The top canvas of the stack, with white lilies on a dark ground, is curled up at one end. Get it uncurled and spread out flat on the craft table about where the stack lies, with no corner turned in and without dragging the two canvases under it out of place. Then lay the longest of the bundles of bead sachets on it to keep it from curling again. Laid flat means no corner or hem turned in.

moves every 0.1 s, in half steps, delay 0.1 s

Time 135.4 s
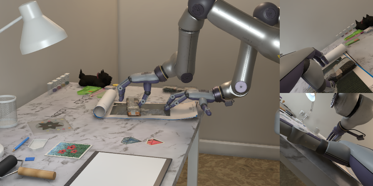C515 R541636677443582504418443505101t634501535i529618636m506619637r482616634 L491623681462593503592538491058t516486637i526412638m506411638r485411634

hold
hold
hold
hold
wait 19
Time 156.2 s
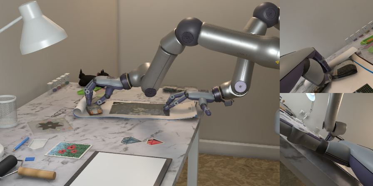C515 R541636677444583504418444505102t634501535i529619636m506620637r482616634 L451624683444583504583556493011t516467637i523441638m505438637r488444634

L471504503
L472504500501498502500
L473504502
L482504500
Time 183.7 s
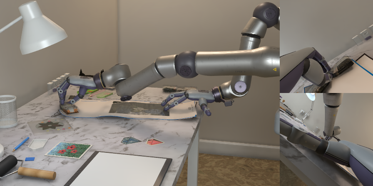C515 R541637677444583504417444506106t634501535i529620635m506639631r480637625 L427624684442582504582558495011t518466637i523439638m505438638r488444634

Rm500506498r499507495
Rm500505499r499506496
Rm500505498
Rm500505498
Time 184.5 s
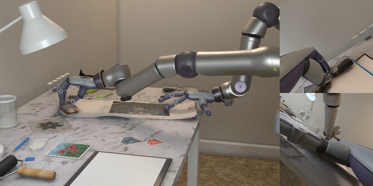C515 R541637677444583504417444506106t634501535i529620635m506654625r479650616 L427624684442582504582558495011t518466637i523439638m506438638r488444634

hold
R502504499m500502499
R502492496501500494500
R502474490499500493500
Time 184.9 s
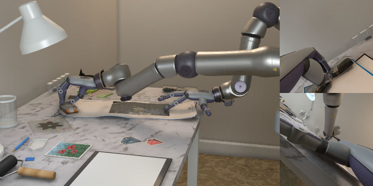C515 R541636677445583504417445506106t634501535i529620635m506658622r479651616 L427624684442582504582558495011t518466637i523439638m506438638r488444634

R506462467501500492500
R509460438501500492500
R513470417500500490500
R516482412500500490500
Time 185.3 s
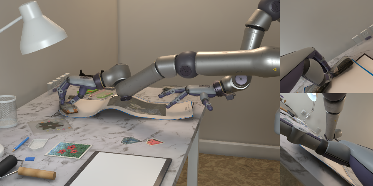C515 R543629667449586504414449506106t634501535i528615637m506658622r479651616 L427624684442582504582558495011t518466637i523439638m506438638r488444634

R515498420499500493500
R512512441499500493500
R508522465
R506522485
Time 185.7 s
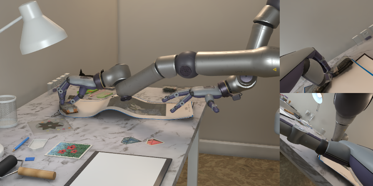C515 R546630652455589504411454506106t634501535i528615637m506658622r479651616 L427624684442582504582558495011t518466637i523439638m506438638r488444634

R505522496
R504520499
R506518501
R507516499
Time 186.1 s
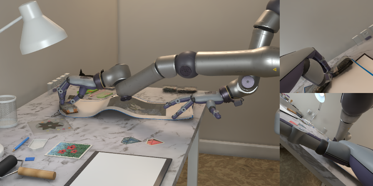C515 R547634651454589503411454506106t634501535i529616637m506658622r479651616 L427624684442582504582558495011t518466637i523439638m506438638r488444634

R506514501
hold
hold
hold
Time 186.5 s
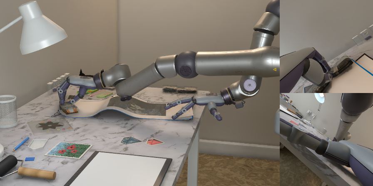C515 R547635651453588503412453506106t634501535i529619636m505658622r479651616 L427624684442582504582558495011t518466637i523439638m505438638r488444634

hold
hold
hold
hold
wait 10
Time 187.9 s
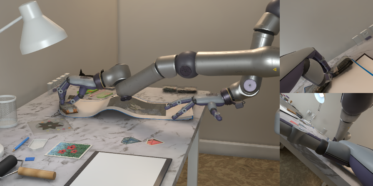C515 R547635651453588503412453506106t634501535i529620635m506658622r479651616 L427624684442582504582558495011t518466637i523439638m505438638r488444634

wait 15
R507510499
R514510499
R520510499
R521508501
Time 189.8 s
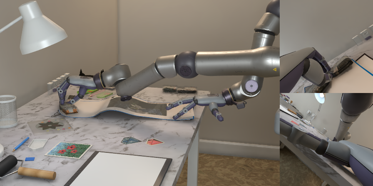C515 R550635651453588503412453506106t634501535i529621635m505658622r479651616 L427624684442582504582558495011t518466637i523439638m505438638r488444634

R520508499
R518508500
R520508499
R520506499
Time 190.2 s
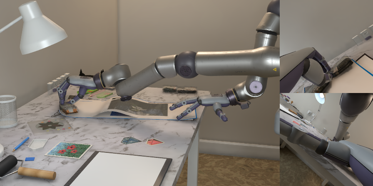C515 R553636651453588503412453507106t634501535i529622634m506658622r479651616 L427624684442582504582558495011t518466637i523439638m506438638r488444634

R514506499
hold
hold
hold
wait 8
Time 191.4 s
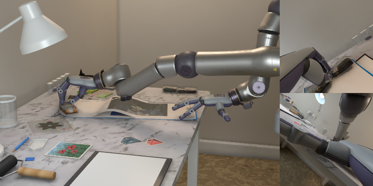C515 R554636650454588503412453506106t634501535i529622635m506658622r479651616 L427624684442582504582558495011t518466637i523439638m505438638r488444634

hold
hold
hold
hold
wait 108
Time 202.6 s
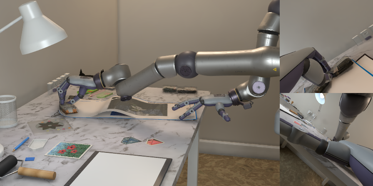C515 R554636650454588503412453506106t634501535i529622635m505658622r479651616 L427624684442582504582558495011t518466637i523439638m506438638r488444634

hold
hold
hold
hold
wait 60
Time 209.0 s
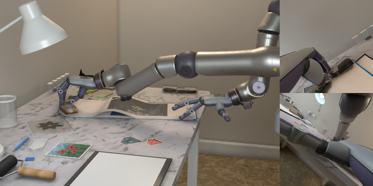C515 R554636650454588503412453506106t634501535i529622635m505658622r479651616 L427624684442582504582558495011t518466637i523439638m505438638r488444634

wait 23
L500504500500508497500
L501504502500516497500i500500499m500499500r500498500
L503502500499520496500t499501500i500495500m500495500r499491500
L508502501501518494500t499503500i501490500m500491500r499486500
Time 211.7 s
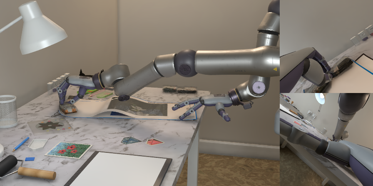C515 R554636650453588503412453506106t634501535i529622635m506658622r479651616 L427624684444583508582556487013t517466637i523437638m505436638r488441634

L513504500501514494500i501491500m500492500r499490499
L516506500499510496500t499503500i501492500m500493500r499491500
L513506500499506496500
L511508501
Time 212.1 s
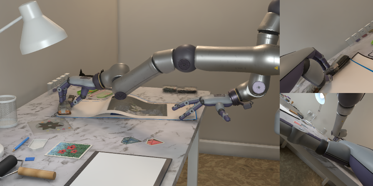C515 R554636650453588503412453506106t634501535i529622635m505658622r479651616 L430625684448584512582554481026t517469637i524426638m506426638r486428634

Li500500499
hold
Lm500501500
Li500502500m500502500
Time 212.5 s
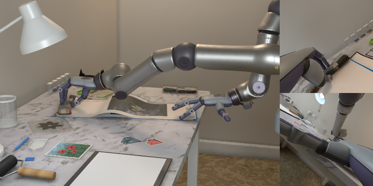C515 R554636650453588503412453506106t634501535i529622635m505658622r479651616 L431625684448585512582553481026t516468637i525425638m506425638r486427634

Lt500503501i500503500
Lm500503500
Li500503500
Lt500504500m500503499
Li500503500
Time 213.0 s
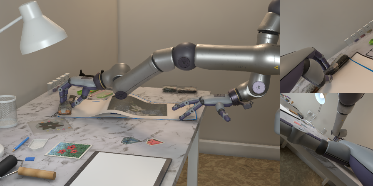C515 R554636650453588503412453506106t634501535i529622635m505658622r479651616 L431625684448585512582553481025t516468637i524427638m505427638r486427634

hold
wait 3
Li500502499
Lt500503501
hold
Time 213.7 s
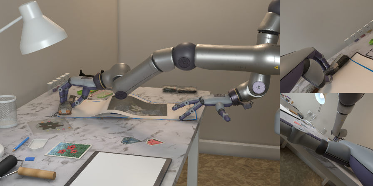C515 R554636650453588503412453506106t634501535i529622635m506658622r479651616 L431625685448584512582554481025t516469636i524428638m505428638r486427634

hold
hold
Li500501500
Lt501503501
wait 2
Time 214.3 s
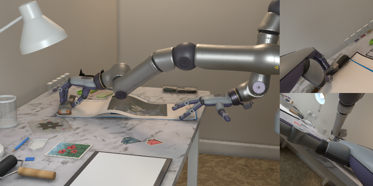C515 R554636650453588503412453506106t634501535i529622635m505658622r479651616 L431625684448584512582553481025t517469637i524428638m505428638r486427634

hold
Lm500501500
hold
hold
hold
Li500501500
Lt500504500
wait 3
Lm500502500
hold
Lt500503501
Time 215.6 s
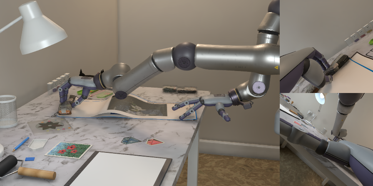C515 R554636650453588503412453506106t634501535i529622635m505658622r479651616 L431625684448584512582554481025t517469637i524428638m506428638r486427634

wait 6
Lm500501499
hold
hold
hold
hold
Lm500501500
hold
hold
hold
hold
hold
R506512501
R507516502
R513518503
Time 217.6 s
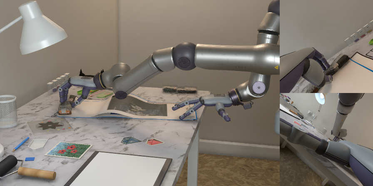C515 R555636650453588503412453507106t634501535i529623634m506658622r479651616 L431625684448584512582553481025t517469637i524428638m506428638r486427634

R517518502 Lt500503500
R518514500
R517512502
R517512502
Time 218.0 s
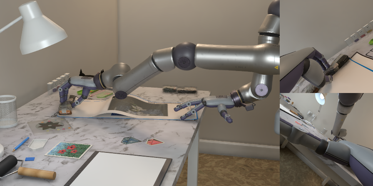C515 R557637650453588503412452506106t634501535i530625633m505658622r479651616 L431625684448585512582553481026t517470637i524428638m506428638r486427634

R518512500 Lt500502501
R520512499 Lt500501501
R518510500 L500508500
R514510499 Lt500499500i500501499
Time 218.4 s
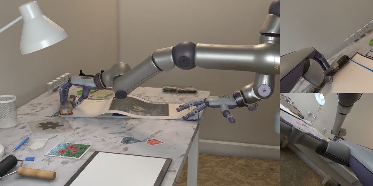C515 R559637650453588503412453507106t634501535i530627632m506658622r479651616 L431625685448585512582553480027t517472637i524428638m505428638r486427634

hold
Lt499499500
Lt499499500m500499500
hold
